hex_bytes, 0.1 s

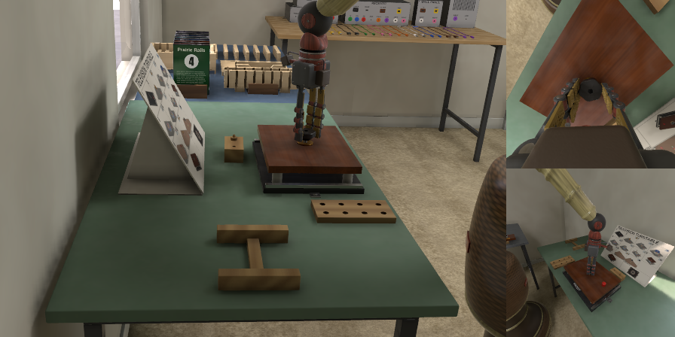R 155 474 1404, 0 100 1, -68 1 -73, 44. Base. Camera 577, 2 38 92, 100 -4 0

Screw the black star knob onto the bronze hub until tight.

8008007F1800800800B8B800800800
